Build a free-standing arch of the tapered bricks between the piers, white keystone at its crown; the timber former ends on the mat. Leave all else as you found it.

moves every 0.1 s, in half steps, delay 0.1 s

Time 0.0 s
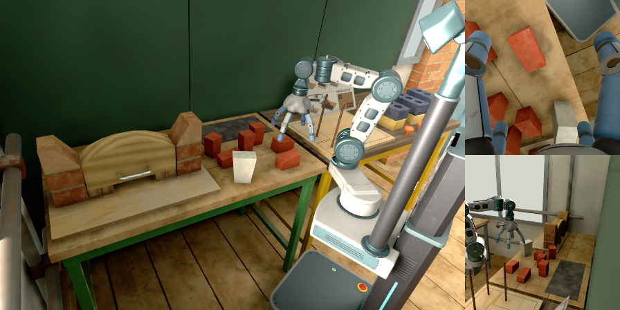C533 R570647533500600500436500423160t500407658i593500658m500593658r407500658e638585507

hold
R500496500
R500482500e500482500
R500466500e500464500
R500454500e500456500
R500450500e500458500
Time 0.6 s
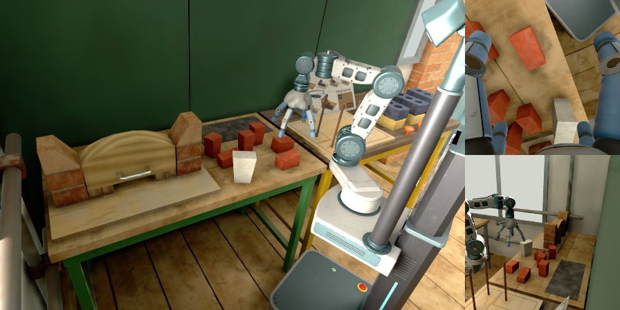C533 R570642533500600500436500423160t500407658i593500658m500593658r407500658e638581507

R500452500e500458500
R500456500e500458500
R500458500e500458500
R500460500e500458500
R500464500e500458500
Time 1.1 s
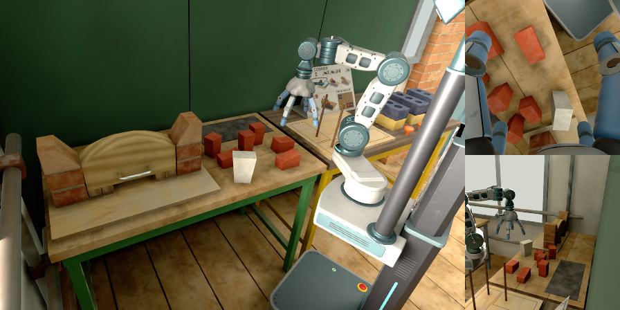C533 R570630533500600500436500423160t500407658i593500658m500593658r407500658e638569507

R500474500e500462500
hold
hold
hold
hold
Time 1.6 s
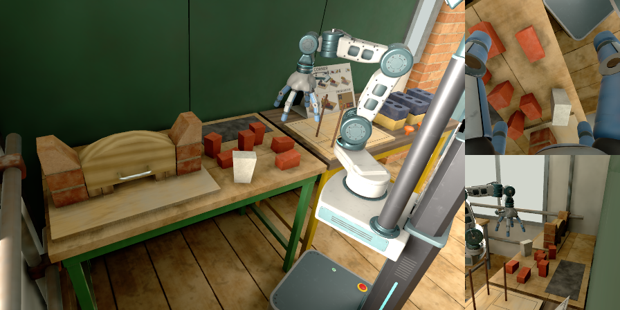C533 R570624533500600500436500423160t500407658i593500658m500593658r407500658e638562507

hold
Ri501500500r499500500
R500500500i507500497r493500497
Ri517500491r483500491
Ri519500489r481500489
Ri522500486r478500486
Ri516500488r484500488
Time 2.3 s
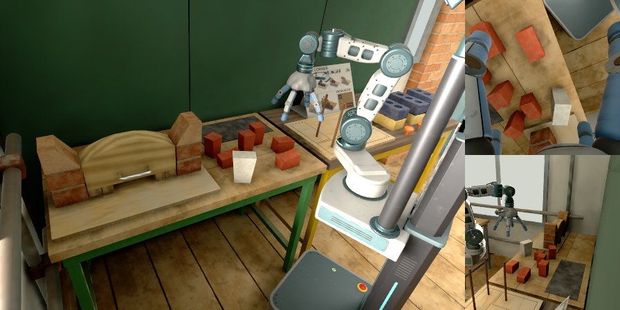C533 R570624533500600500436500423160t500407658i610500649m500593658r390500649e638562507

Ri511500491r489500491
hold
hold
R509480508t500508500m500492500
R519456515500504500500t500512500m500488500
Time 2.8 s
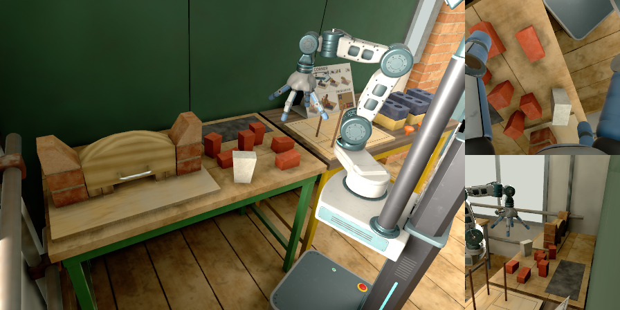C533 R571624533500600500437500423160t500407658i624500639m500593658r376500639e638562507

R525434520500524500500t500511500m500489500e510496507
R527418524500546500500t500511499m500490499e504496508
R531416526500560500500t500511500m500489500e496498502
R533426526500568500500t500511500m500489500
R539444527498566499500t500512500m500489500
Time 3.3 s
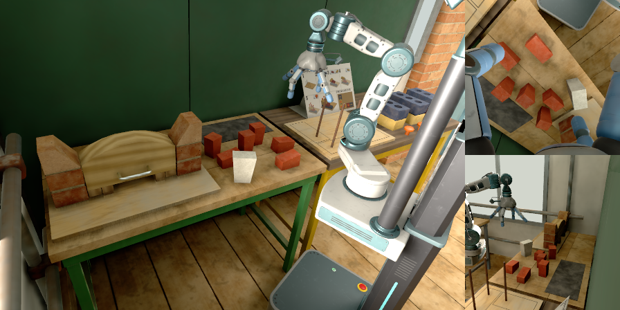C533 R578604539499600500413499450129t500427658i624500638m500575658r376500638e639562507

R544462531499562497500t500511500m500489500
R549484534499562497500t500511500m500489500
R552502534501564498500t500512500m500489500
R554520530500564500500t500512500m500489500
R552536526500564500500t500506500m500488500
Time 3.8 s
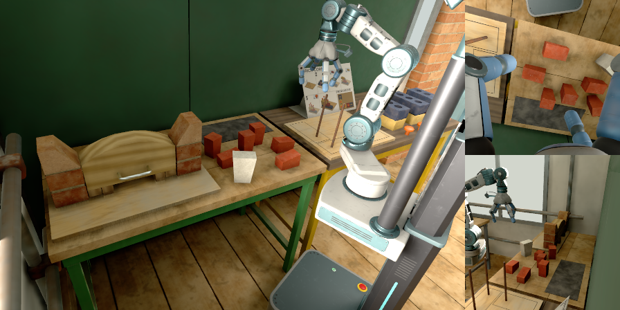C533 R591599547500600500400500509095t500445658i624500638m500559658r376500638e640562505

R542558527501566498500t500505500m500490500
R531574529501564498500t500503500m500495500
R523584530500552500500t500504499m500496499
R520582531500536500500t500510498i498500502m500487497r502500502
R518566530t500501500i500500499m500499500r500500499
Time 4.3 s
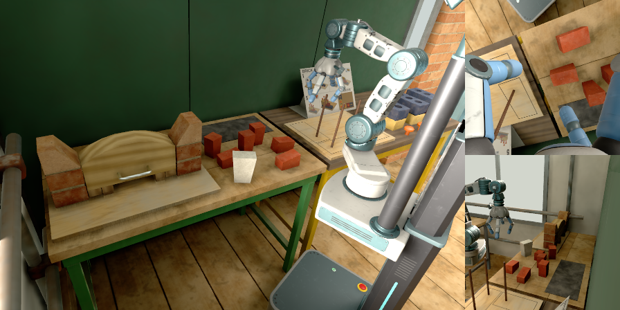C533 R600617555500600499420501560076t500453657i624500638m500548657r376500638e644563500

R516544523502504501500t500498501
R509522511
R502506504
hold
hold
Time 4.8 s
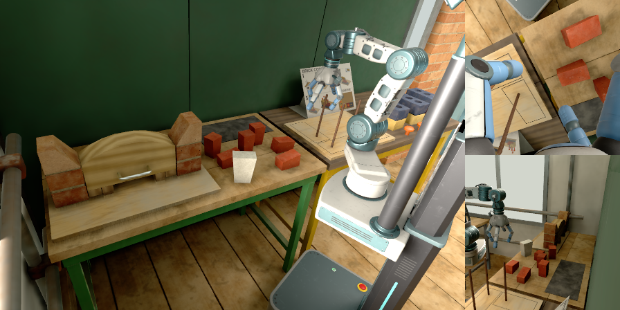C533 R603626559500600500423500564075t500453658i624500638m500547658r376500638e644563500

hold
B500500505
B500500514
B500500525
R498498499 B500500534
B500500543
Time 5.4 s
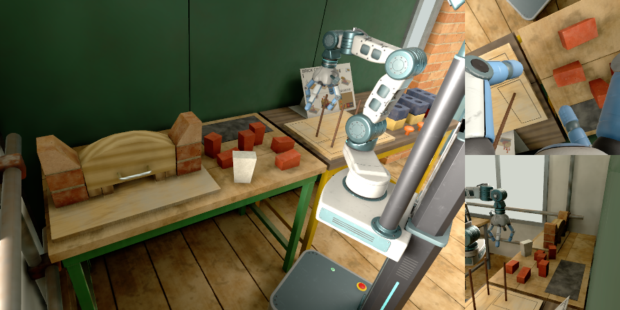C533 R600625558500600500421500561075t500453658i624500638m500547658r376500638e643563500

R498500499 B500500551
B500500558
B500500563
B500500568
B500500573
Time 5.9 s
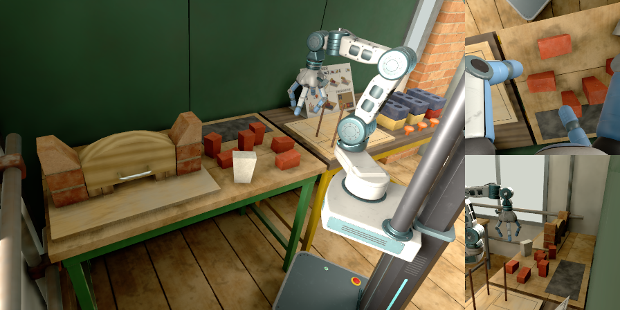C533 R580625547500600500410500543075t500453658i624500638m500547658r376500638e635563499

B500500577
B500500578
B500500579
B500500578
B500500576
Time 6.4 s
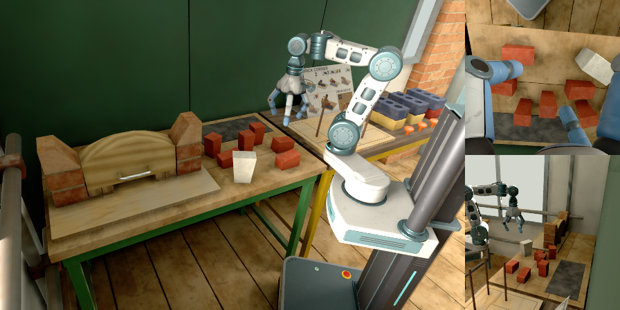C533 R560625527500600500402500518075t500453658i624500638m500547658r376500638e624563495

B500500573
B500500569
B500500563
B500500556
B500500548
